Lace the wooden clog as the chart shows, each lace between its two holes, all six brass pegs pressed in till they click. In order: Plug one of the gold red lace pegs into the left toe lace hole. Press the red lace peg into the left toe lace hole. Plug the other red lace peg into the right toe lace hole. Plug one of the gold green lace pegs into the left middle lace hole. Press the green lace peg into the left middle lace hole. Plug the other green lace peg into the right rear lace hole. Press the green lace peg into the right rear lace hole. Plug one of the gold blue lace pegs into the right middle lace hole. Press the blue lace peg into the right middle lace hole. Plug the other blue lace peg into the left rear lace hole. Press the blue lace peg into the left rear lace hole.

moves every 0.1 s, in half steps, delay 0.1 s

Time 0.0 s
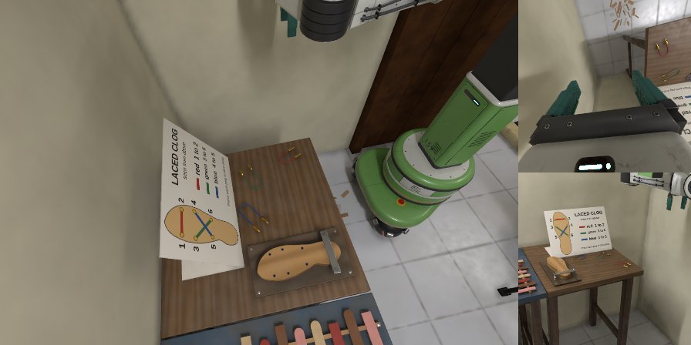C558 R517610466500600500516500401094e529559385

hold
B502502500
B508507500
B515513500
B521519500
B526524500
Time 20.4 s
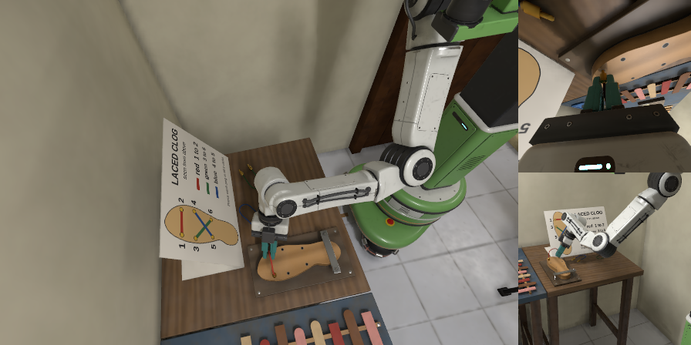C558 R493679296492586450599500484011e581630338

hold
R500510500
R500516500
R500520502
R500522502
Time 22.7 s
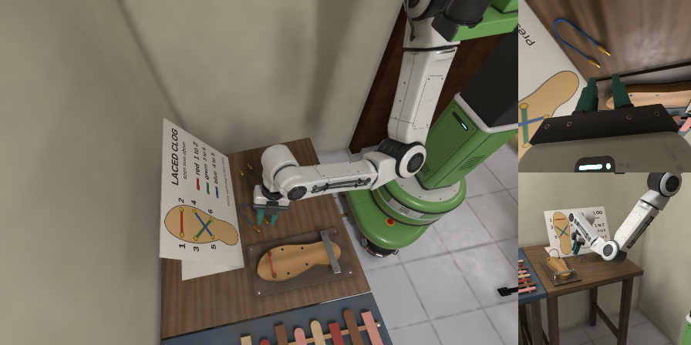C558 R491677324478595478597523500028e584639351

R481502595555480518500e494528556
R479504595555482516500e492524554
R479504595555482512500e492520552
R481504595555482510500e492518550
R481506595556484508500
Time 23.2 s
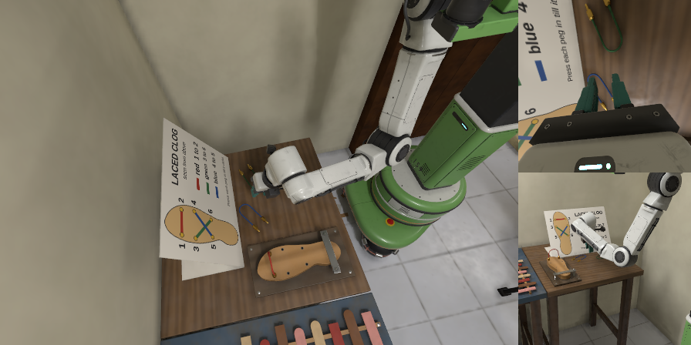C558 R485677349463591520590530531028e583646365

R479506595558486504500
R479508593556488502500
R482514581550490500500
R485518567544492499500
R487522543534494499500
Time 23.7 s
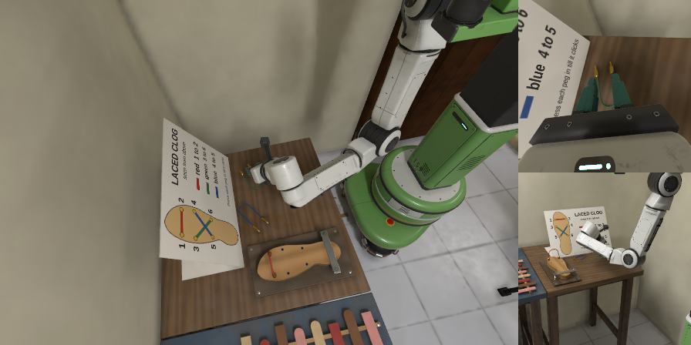C558 R480679373455570555584511554028e580650377

R490524523522496500500
R495516510512498499500
hold
hold
hold
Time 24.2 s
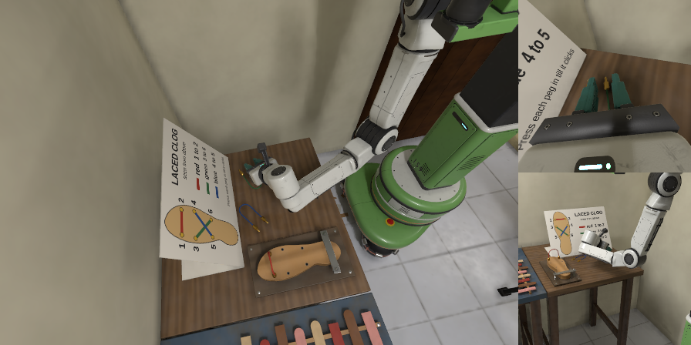C558 R478684379454559566582500557028e579650378

R496512504
R493524508
R493528510
R493526510
R493522508500502502500
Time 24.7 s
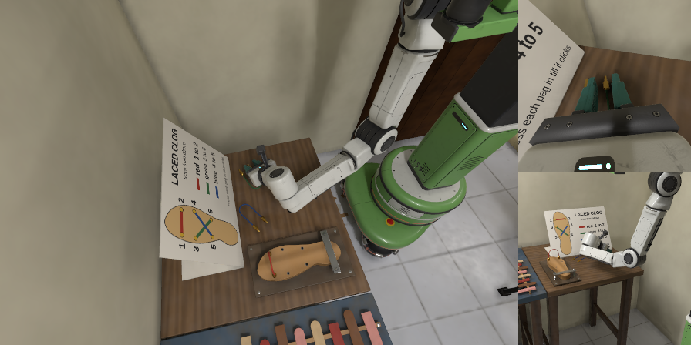C558 R477688380454559566582500557028e579650378

R496516506
R498508504
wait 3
R500500502500500500472
hold
hold
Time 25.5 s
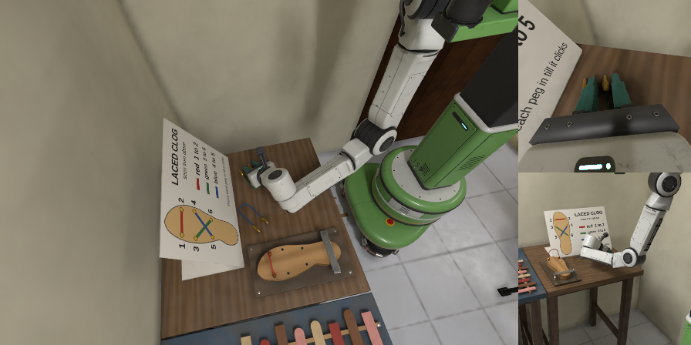C558 R476691382454558567583500556028e578649377

R500500500
hold
hold
hold
hold
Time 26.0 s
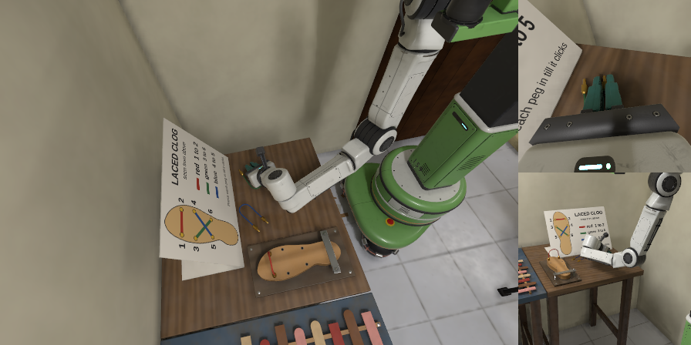C558 R476691382454558567583500556010e578649377

R500488500
R500468500
R500446500494502504500e508500501
R500430498481508513500e510502505
R505422490468514522500e511504511
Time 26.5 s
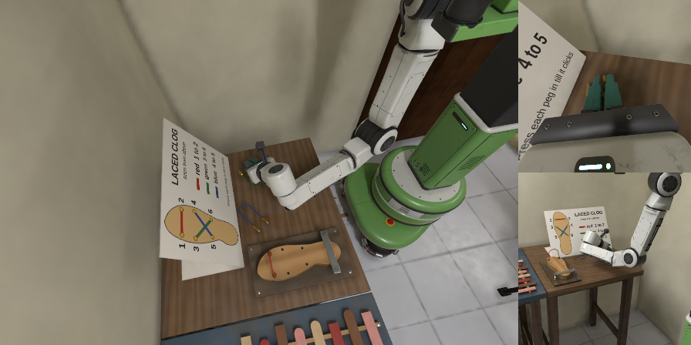C558 R477683381453560565583504556010e579650378

R512422479458520529500
R519430463452524530500
R524442450450526530500
R528452442448526526500
R531458436446528524500
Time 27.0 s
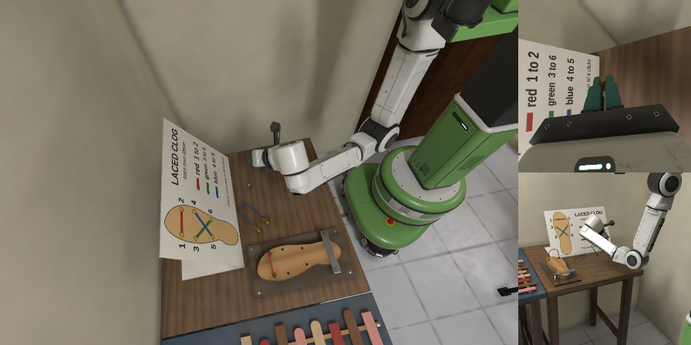C558 R481665372447570548585545528010e581650380

R533464432446530522500
R533472430446530520500e517498485
R535478428445530516500
R536482426445532514500
R536488426445532510500
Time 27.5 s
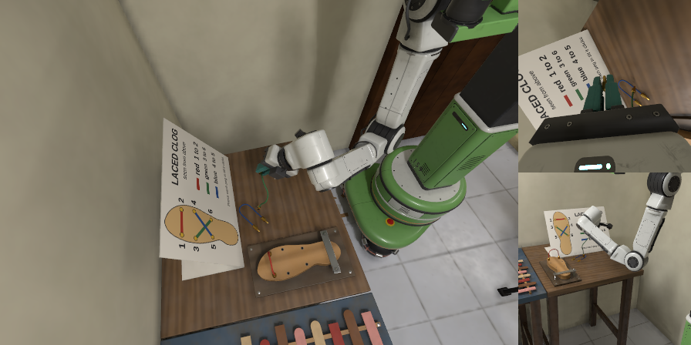C558 R490657353443578525576562478010e585650378

R536496426445532508500
R536502426443534506500
R536508426444534502500e515502511
R536512426444534500500e513502515
R536516426444534496500e506504523
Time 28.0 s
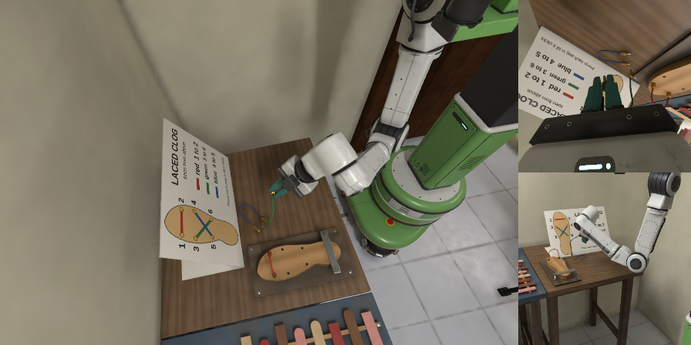C558 R500657334443582502558542430010e589650378

R533520434448530494500e498506530
R528520444454526493500e489506535
R521520457462522493500e470508550
R510522477472518494500
R503528490482510497500
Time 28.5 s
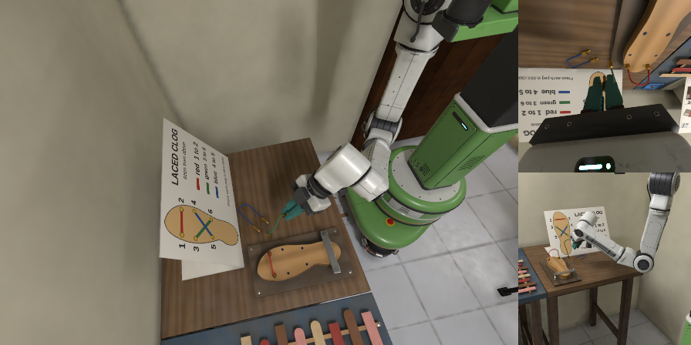C558 R507662319445581482538506408010e587652387

R500536496
R499540488
R501536466
R502528450e592498401
R502520440500500500500e599486379
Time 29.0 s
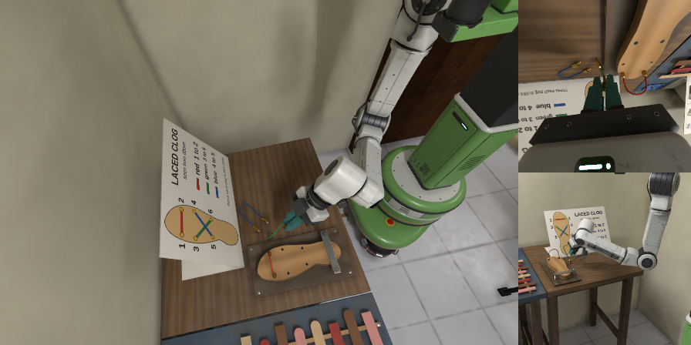C558 R507672313445581479536500407010e581652394

R499512434
R499508430
R499508428
R500510426
R499510432
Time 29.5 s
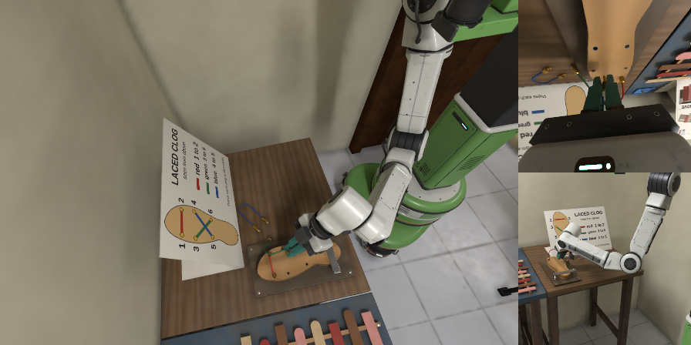C558 R507676295445581479535500406010e597646366

R500506446
R499502464
R499500484
hold
hold
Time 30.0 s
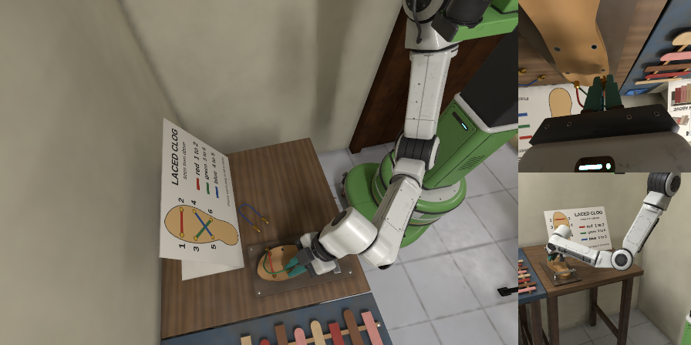C558 R507677285445581479535500406010e598641355

hold
R500508502
R500516502
R500518502
R500514500
R500510500
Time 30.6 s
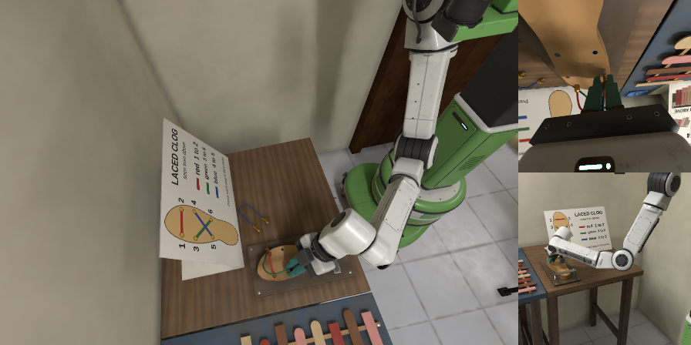C558 R507680285445581479535500406010e598642356

R500510500e504498498
R500512500
R500512500
hold
hold
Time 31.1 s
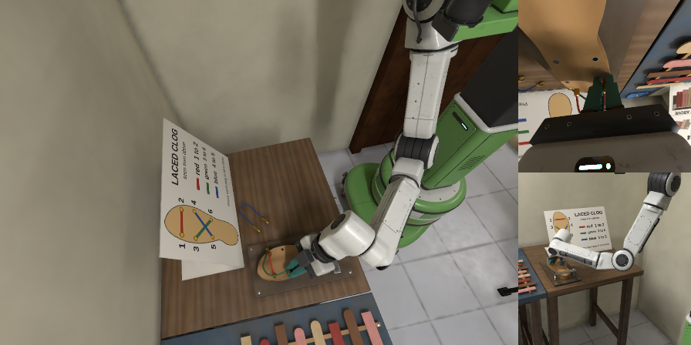C558 R508682285445581479535500406010e598642356

hold
R500504502500500498510
R500504502500500498508
hold
hold
hold
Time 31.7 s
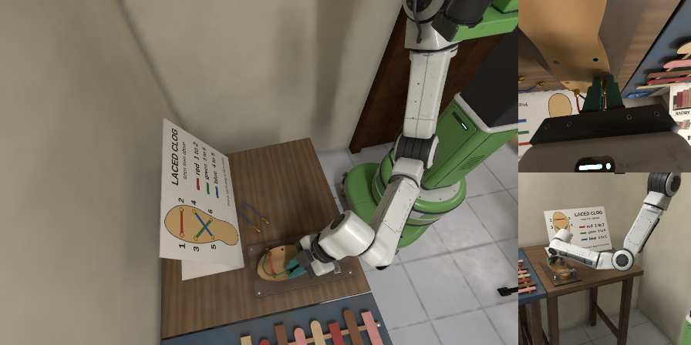C558 R507682285445581479535500406016e598642356

hold
R500504500500500496500
R502496500507500481500
R506486502513500465500
R504476502515500457500
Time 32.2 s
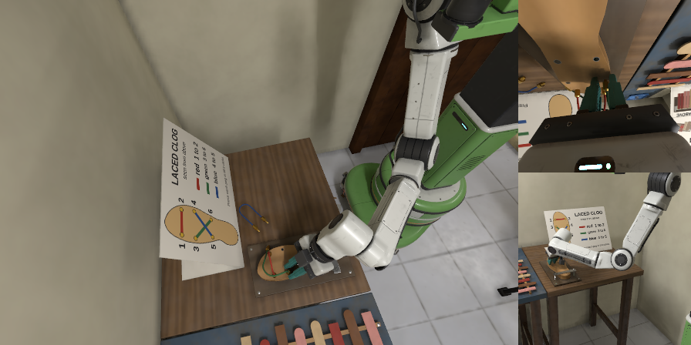C558 R508682285449584481535500406018e598640353

R502478504515500459500
R498486506512500471500
R495494512507500482500
R495502512
R498510506
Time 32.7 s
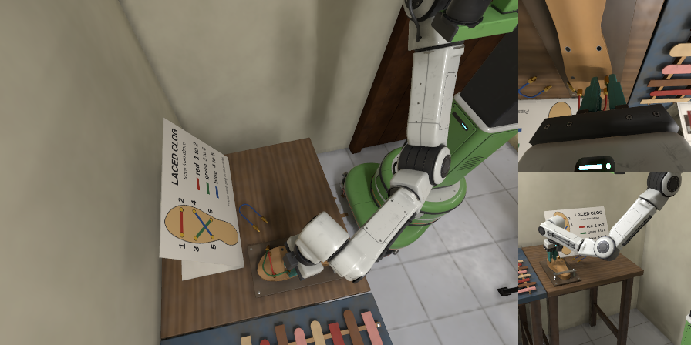C558 R508678287477597491535500406018e591630337

R498516504
R498520504
R498524506
R498526506
hold
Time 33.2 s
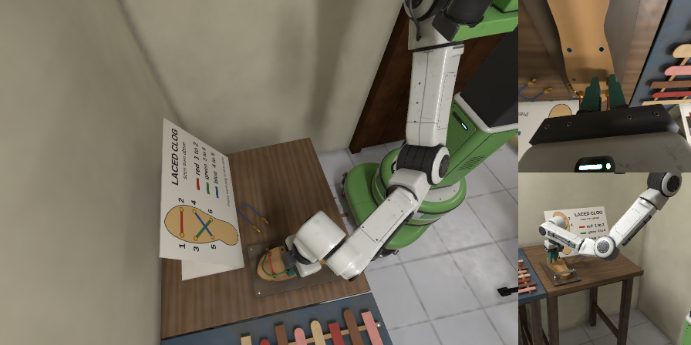C558 R508680287477597491536500407019e591630338

R498518506
hold
hold
R500506504502500498507
R504494504
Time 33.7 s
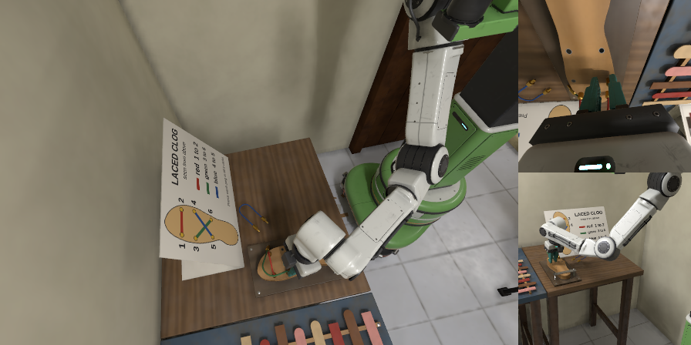C558 R508680287477597490536499407019e591631339

R516486507
R525482512502498500500e522502504
R524484522504486498500
R514488529506474496500
R493494534506460496500
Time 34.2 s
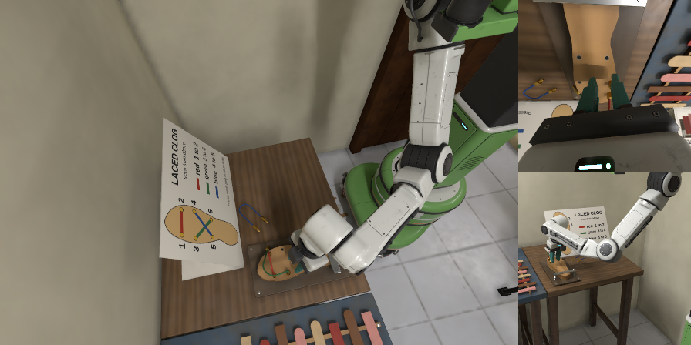C558 R512677291478597491542501409026e594632340

R478498532508448495500
R466502532508444495500
R464502529506444494500
R464502527504444496500
R464504527504442496500
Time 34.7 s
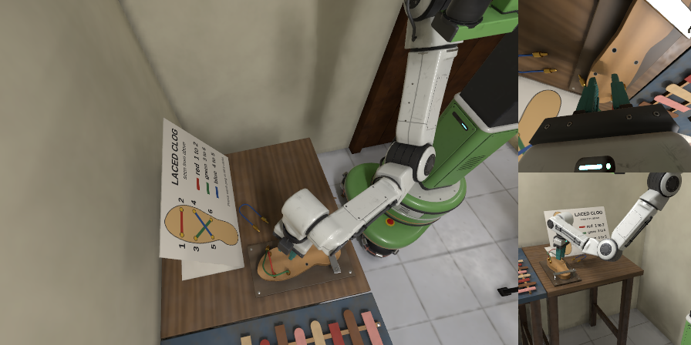C558 R505677299487599489579503439026e587634343

R464504527504442496500e458496501
R464504527502444496500e458494499
R462504525500444496500
R462506525500444498500
R468506522498450498500
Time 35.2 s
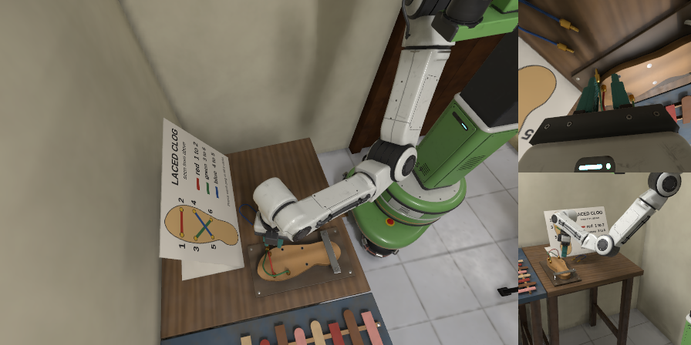C558 R496678306497599487599501486026e575634344

R475508518498458498500
R485512513498468500500
R491512507498476500500
R498508502
R500502500500496500500
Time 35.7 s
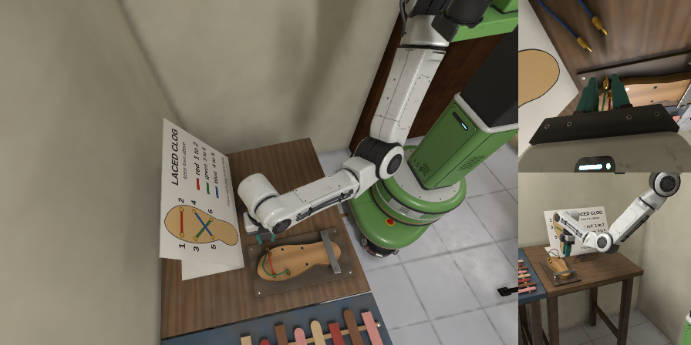C558 R491681309503599486598500518026e568634346

hold
hold
R500512496500500500500
R501526488500498500500
R501532488
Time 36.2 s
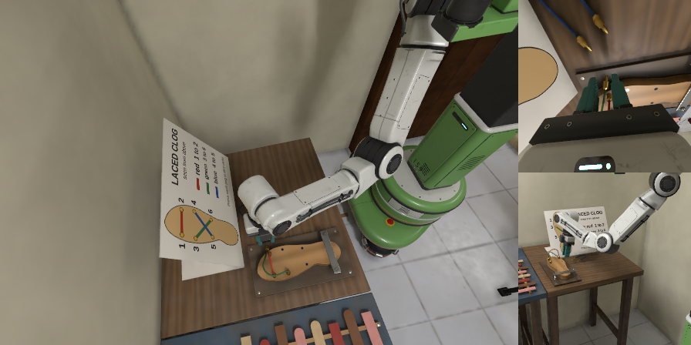C558 R491683308503599486598500519026e567634347

R503530490500496500500
R502526494
R500520496500498500500
R500510500
hold
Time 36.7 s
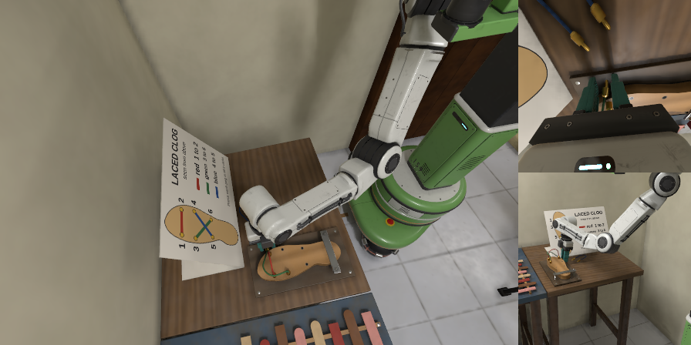C558 R491690306503599486598500521026e567634347

hold
hold
R500500500500500500482
hold
hold
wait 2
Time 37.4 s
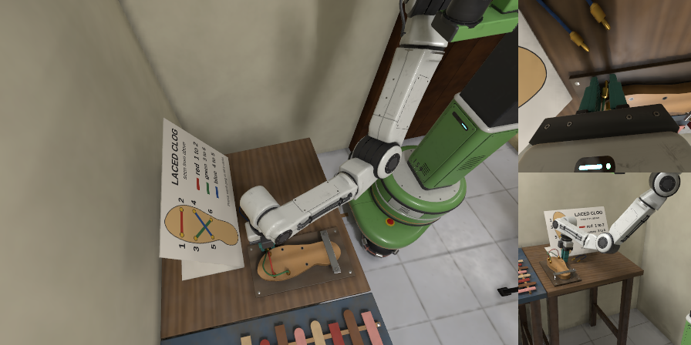C558 R492690306503599486598500521015e567634347

hold
R500496500
R498478502e503494490
R498456504
R500434500
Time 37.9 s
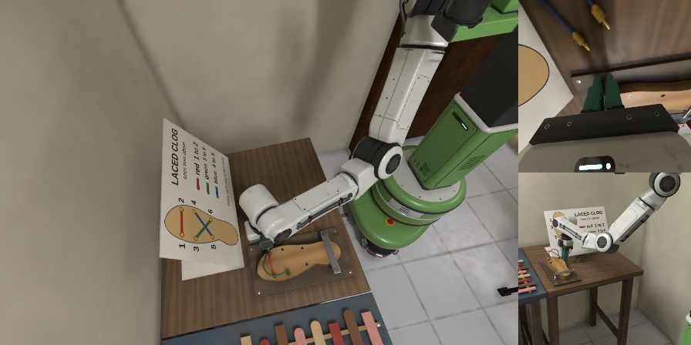C558 R491687306503599486598500521011e567634347

R502422498
R509416493502502500500
R519420491504506500500
R538438503504510498500e525494484
R555462520506512498500
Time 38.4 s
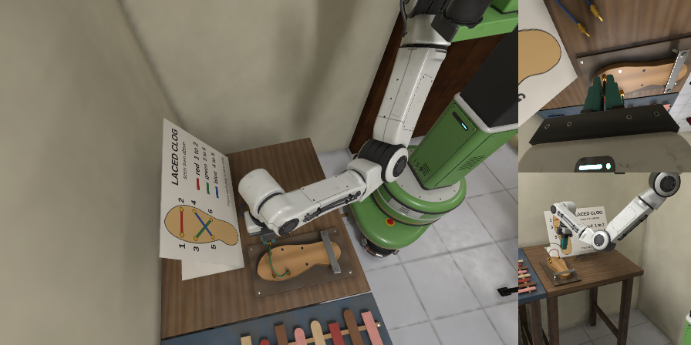C558 R494667305502599488598500519011e568631342

R557500536508512501500
R551534542508512501500
R533560545506512498500
R517572539506514498500
R508580533506514500500
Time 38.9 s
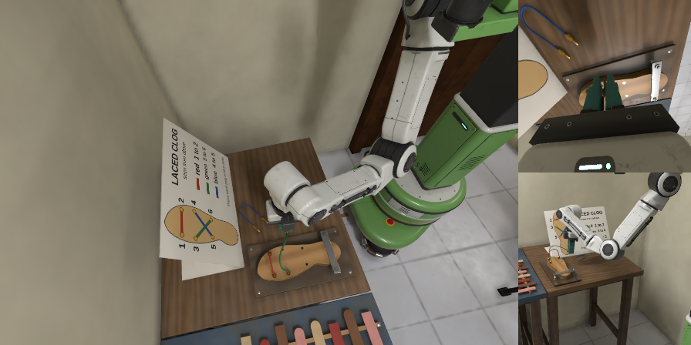C558 R506672314501600493600499507011e578638349

R504580524506512500500e514520533
R501570514506510500500e508512521
R500554504504508502500e505506512
R500536502
R500522502
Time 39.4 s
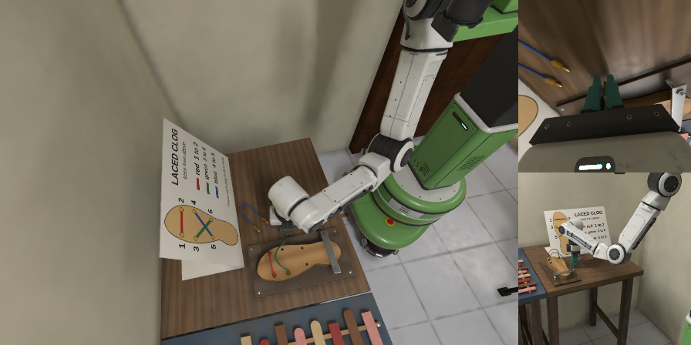C558 R507690318500600498600500497011e581642357

R500512500
R500506500
hold
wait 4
R500500500500500500515
hold
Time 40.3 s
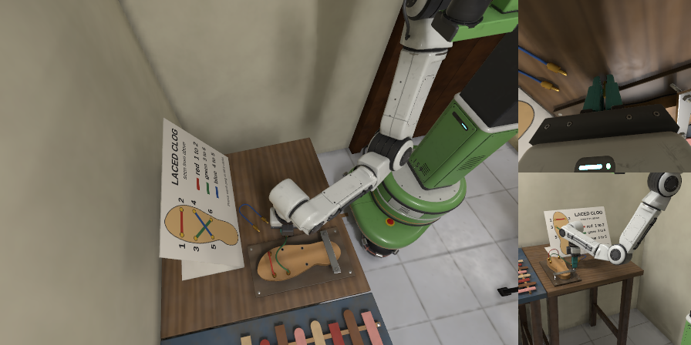C558 R507693318500600498600500497011e581643358

hold
hold
hold
hold
R500496500500502500500
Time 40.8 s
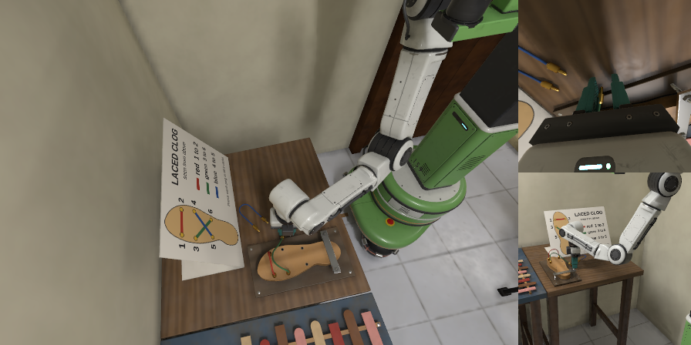C558 R507693318500600498600500497026e581643358

R498490494502508504500
R499484488505514508500
R501480486507520513500
R501478482507524515500
R500474476505526516500
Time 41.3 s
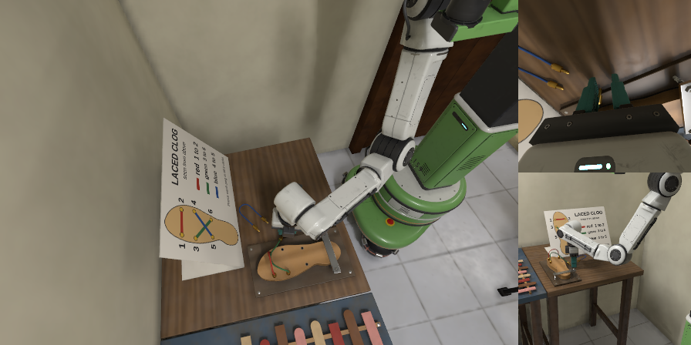C558 R507691318493600504599507486026e582643357

R499474480505524514500
R501486492503520512500
R501490492501514508500
hold
R500498500500502502500
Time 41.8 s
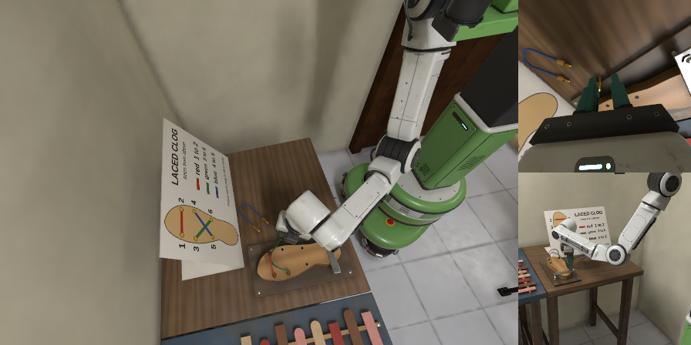C558 R507686313483598509593519470026e585641354

R500500502
hold
R498500500500498496500
R492500495499492484500
R485498491496486472500
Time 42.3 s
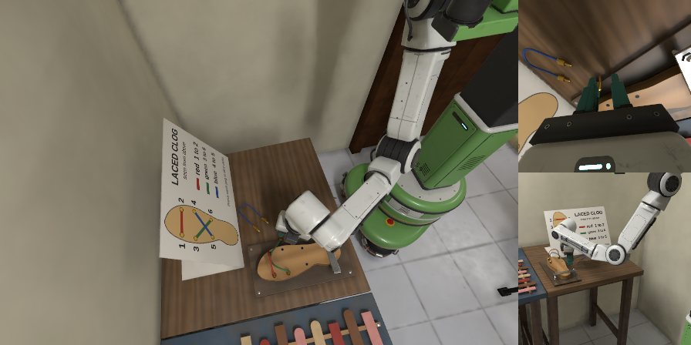C558 R507686313485598509594517471026e585641354

R481496491491482461500
R481496493487478455500
R481496491486476451500
R483496491483476455500
R486494493485482465500
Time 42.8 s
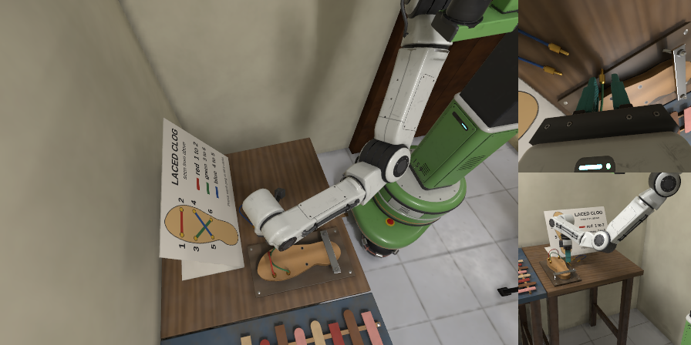C558 R502685310522597500597478489026e569631342

R490496497490488477500e451468484
R494498498495494488500
hold
hold
hold
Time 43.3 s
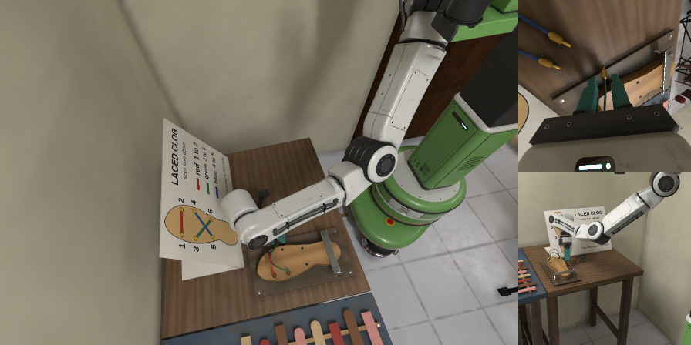C558 R500685309537593496593463499026e558624339

R504506500506498502500
R510514501510494501500
R510520501512494501500
R506520502512494501500
R502512500508496501500
